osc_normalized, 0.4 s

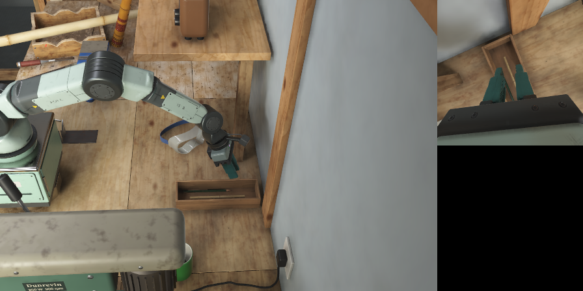R 679 -80 151, 39 -11 -91, -22 -98 2, 22. Camera 519 -1070 1247, 8 71 -70, 100 -7 4

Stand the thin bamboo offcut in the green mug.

[0.115, 0.049, -0.366, 0.019, 0.044, 0.282, 0.53]
